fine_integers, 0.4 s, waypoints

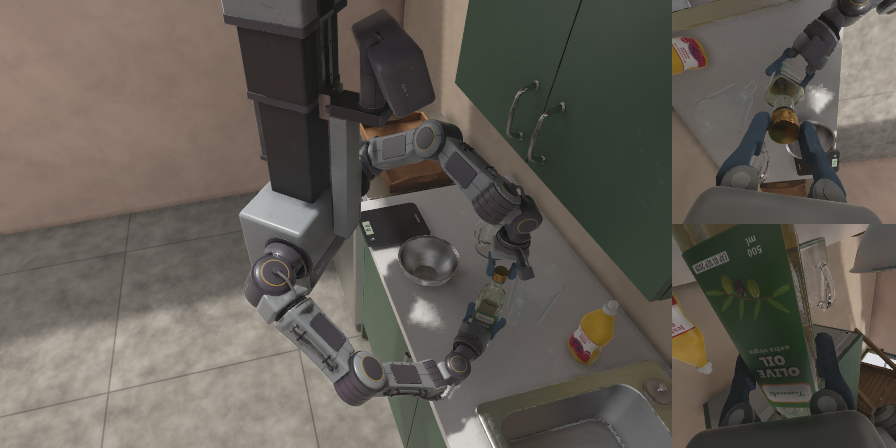R 458 73 123, 16 99 0, -99 16 0, 65. L 457 78 293, 0 0 -100, -97 -26 0, 31. Base. Camera 439 -660 1101, -34 62 -71, 89 46 -3
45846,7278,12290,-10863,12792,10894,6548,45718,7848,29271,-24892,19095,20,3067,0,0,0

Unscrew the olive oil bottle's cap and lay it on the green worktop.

45885,7339,12293,-10885,12849,10873,5625,45701,7848,29517,-30904,5667,-84,1,-17,4,0
